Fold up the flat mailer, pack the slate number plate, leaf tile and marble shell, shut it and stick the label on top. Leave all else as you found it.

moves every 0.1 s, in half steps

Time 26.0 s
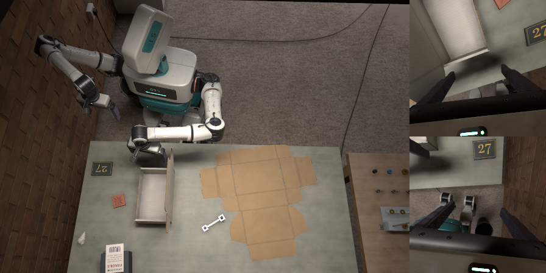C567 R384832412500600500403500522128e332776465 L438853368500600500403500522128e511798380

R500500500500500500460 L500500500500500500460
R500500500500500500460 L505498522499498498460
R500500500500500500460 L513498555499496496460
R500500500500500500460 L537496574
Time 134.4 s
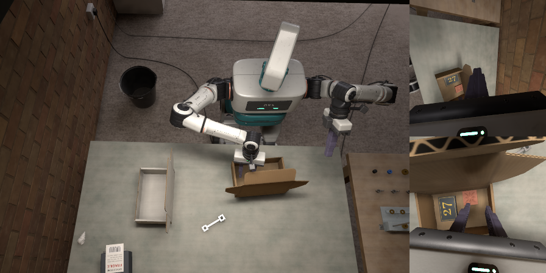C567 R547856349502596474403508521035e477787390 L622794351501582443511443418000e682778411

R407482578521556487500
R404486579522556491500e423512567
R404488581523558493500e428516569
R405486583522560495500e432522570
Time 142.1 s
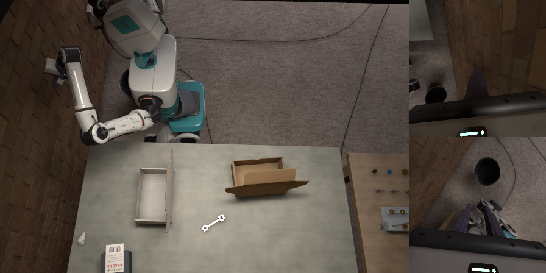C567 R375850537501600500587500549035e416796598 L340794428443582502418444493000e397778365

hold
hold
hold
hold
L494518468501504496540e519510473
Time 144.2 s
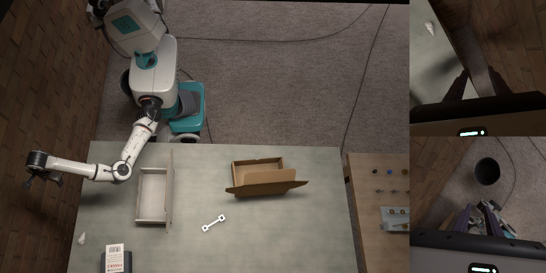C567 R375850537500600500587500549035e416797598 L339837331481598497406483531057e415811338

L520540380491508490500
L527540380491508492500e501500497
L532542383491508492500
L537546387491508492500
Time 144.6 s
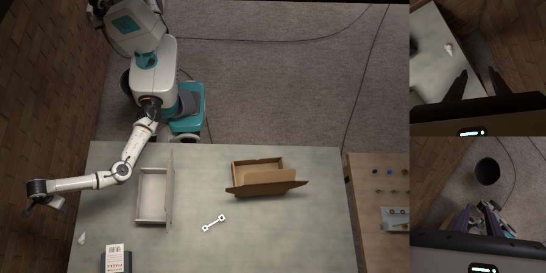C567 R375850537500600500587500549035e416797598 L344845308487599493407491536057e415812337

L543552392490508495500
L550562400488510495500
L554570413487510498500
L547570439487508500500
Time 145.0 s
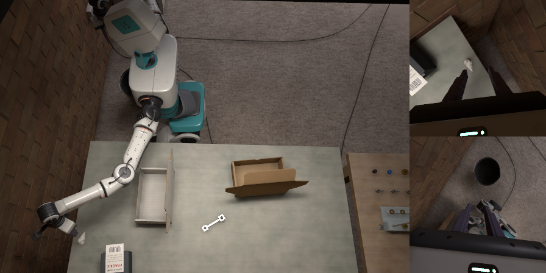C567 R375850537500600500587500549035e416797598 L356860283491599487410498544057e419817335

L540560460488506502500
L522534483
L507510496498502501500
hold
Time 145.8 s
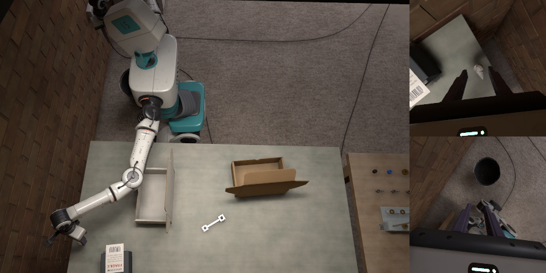C567 R375850537500600500587500549035e416796598 L361871277492598481407500538057e425822334

L492552488500462500500
L494552494500476500500
L497546499500490500500
L500528500
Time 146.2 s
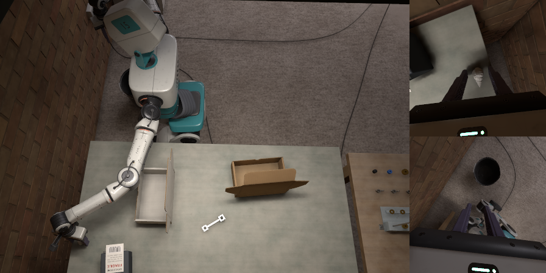C567 R375850537500600500587500549035e416796598 L360881276496598480402500520057e422823334

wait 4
L500500500500500500460
L500500500500500500460
L500500500500500500460
hold
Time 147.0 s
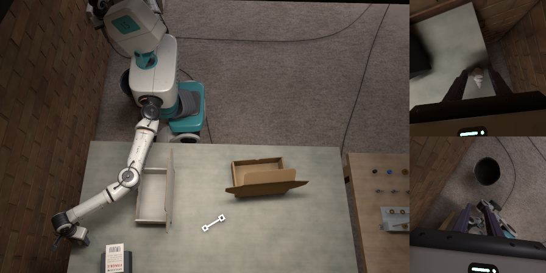C567 R375850537500600500587500549035e416796598 L360883276496598480402500520057e423824334

hold
L500500500500500500464
hold
hold
L500494500
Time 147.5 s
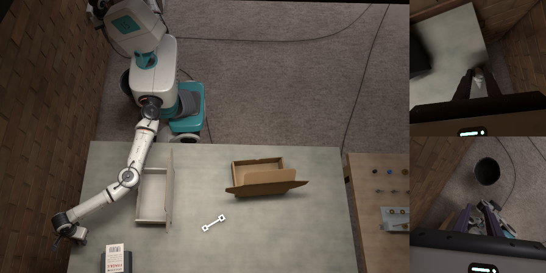C567 R375850537500600500587500549035e416796598 L360883276496598480402500520031e423824334

L500482500
L500468500
L500456500
L498460501
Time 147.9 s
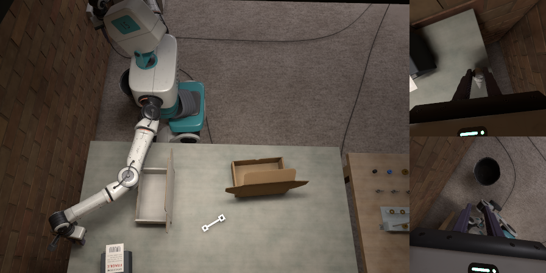C567 R375850537500600500587500549035e416796598 L360876276496598480402500520031e422822334

L498480501
hold
hold
hold
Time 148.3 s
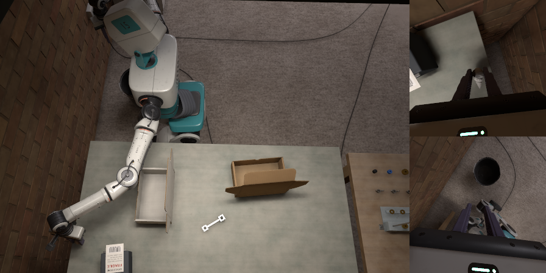C567 R375850537500600500587500549035e416796598 L360875276496598480402500520031e421822334

L483484531
L466468565502500499500
L455452590503500501500
L453446603505500503500
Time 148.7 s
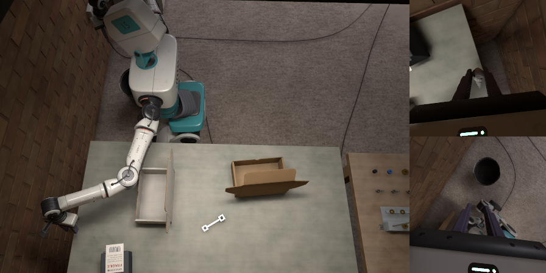C567 R375850537501600500587500549035e416796598 L352867290495598480402499519031e421821334

L457444608508500504500
L458444612509500508500e493480504
L461442615509500510500
L466442616507502510500
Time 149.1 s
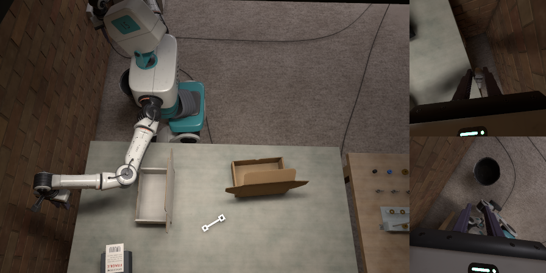C567 R375850537501600500587500549035e416796598 L344855315490598485402493519031e420817335

L470444617508502512500
L473446620511502513500
L476446621511502513500
L478448621511502513500
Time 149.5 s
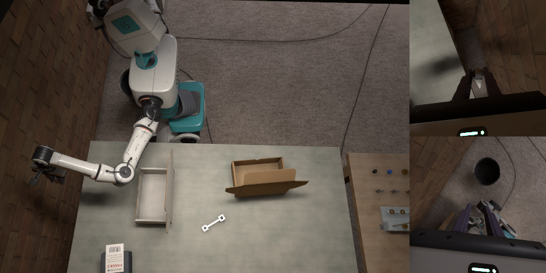C567 R375850537501600500587500549035e416796598 L338843340480597491404482520031e417814336

L480448622509502516500
L483448623509502516500e485470511
L487446622509502516500
L491442621510502518500
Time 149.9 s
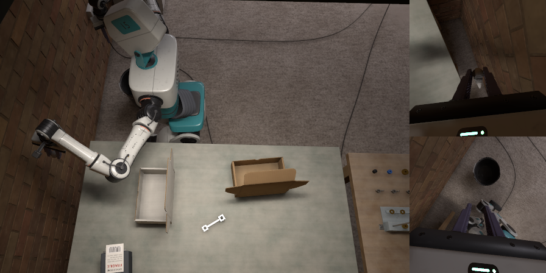C567 R375850537501600500587500549035e416796598 L335831367468595496407469520031e413809339

L494442619510502518500
L498438618508502518500
L502436617506504517500
L505434614506504517500e473446534
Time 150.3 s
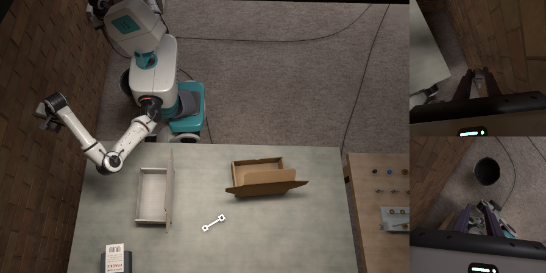C567 R375850537501600500587500549035e416796598 L335818392456590501412456520031e407801344

L508432611503502516500
L512430610503500516500
L516430608502500514500
L518428601500500513500
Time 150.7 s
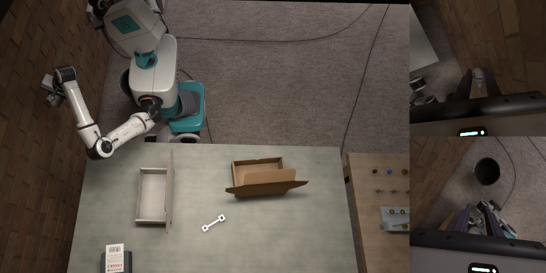C567 R375850537501600500587500549035e416796598 L338802416446584502418447519031e401787354

L517438587499500509500e487438563
L514452569500500506500e496450552
L508474537
hold
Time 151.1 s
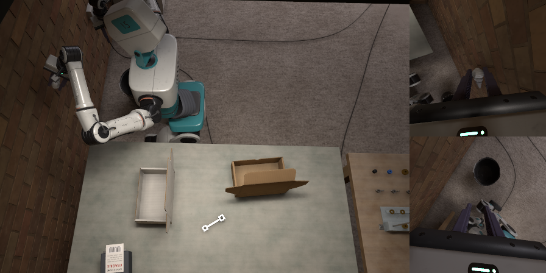C567 R375850537501600500587500549035e416796598 L340794428443582501420444519031e399777365

hold
hold
B499500500
L500500500 B495500503
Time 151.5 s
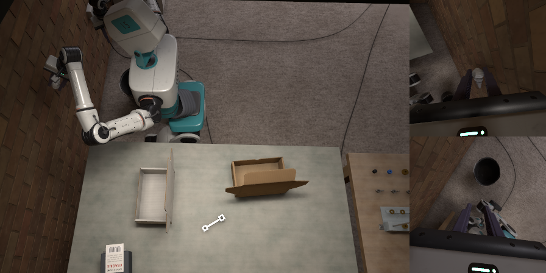C567 R375850537501600500587500549035e416796598 L340794428443582501420443519031e399777365

B488500508
B479500513
B470499518
B462499524
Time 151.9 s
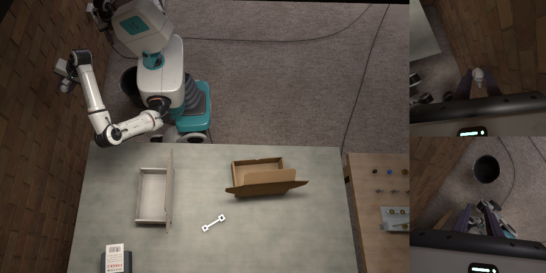C567 R382850533501600500585500553035e420796597 L353794423443582499419444515031e411777363

B455499529
B449499532
B443498535
R500500500 L502498499 B439498539
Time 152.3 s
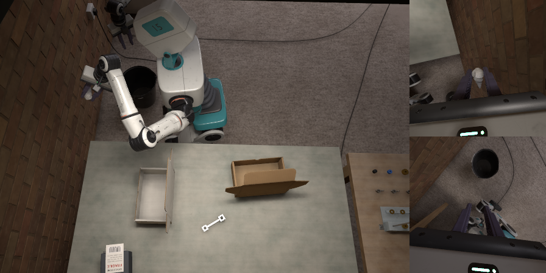C567 R400850526501600500579500561035e430796593 L381794414443582493418444507031e443777360

B435497541
B432497543
B431497544
B431497544
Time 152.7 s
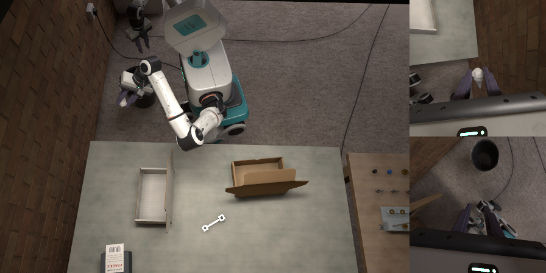C567 R423850520501600500571500571035e443796591 L420794406444582486418443496031e487777361

B432497543
R500500500 B433498542
B436498540
B440498538
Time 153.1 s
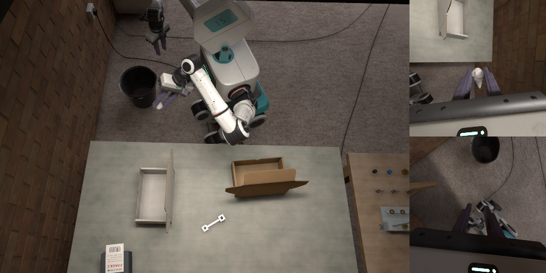C567 R443850517501600500562500578035e457796590 L453794404446582479419443487031e530777368

B446498535
B451498531
B458499527
B465499522
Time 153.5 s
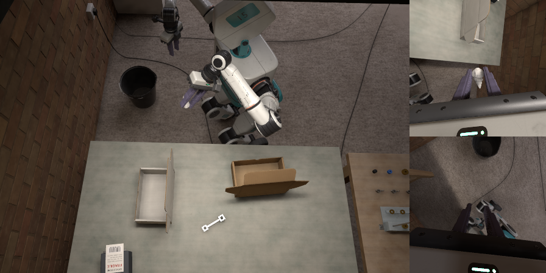C567 R462849517500600500554500584035e467796590 L484794405449582474421443478031e562777377

L498502501499500498500 B474500517
R499502503 L496502501 B482500511
B491500506
B498500504
